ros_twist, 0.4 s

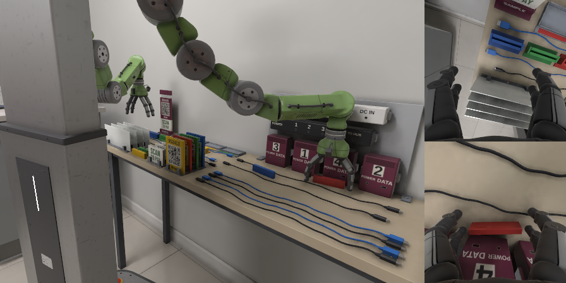R 410 -630 24, 4 0 -100, 7 100 0, 116, tips 18 -66 146, 18 66 147, -18 66 147, -18 -66 147. L 560 341 143, 2 1 -100, 1 -100 -1, 126, tips 18 74 147, 18 -74 147, -18 -74 147, -18 74 147. Base. Camera -489 -654 367, 86 45 -26, 47 -88 2

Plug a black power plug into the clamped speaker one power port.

right_twist: {linear: {x: 0.000, y: 0.000, z: 0.005}, angular: {x: 0.00, y: 0.00, z: 0.00}}
right_gripper: {position: 0.108}
right_thumb: {thumb_x: 0.000, thumb_y: 0.017, thumb_z: 0.002}
right_index: {index_x: 0.000, index_y: -0.014, index_z: 0.000}
right_middle: {middle_x: 0.000, middle_y: -0.014, middle_z: 0.000}
right_ring: {ring_x: 0.000, ring_y: 0.014, ring_z: 0.000}
left_twist: {linear: {x: 0.000, y: 0.000, z: 0.000}, angular: {x: 0.00, y: 0.00, z: 0.00}}
left_gripper: {position: 0.126}
left_thumb: {thumb_x: 0.000, thumb_y: 0.000, thumb_z: 0.000}
left_index: {index_x: 0.000, index_y: 0.000, index_z: 0.000}
left_middle: {middle_x: 0.000, middle_y: 0.000, middle_z: 0.000}
left_ring: {ring_x: 0.000, ring_y: 0.000, ring_z: 0.000}
cmd_vel: {linear: {x: 0.000, y: 0.000}, angular: {z: 0.000}}
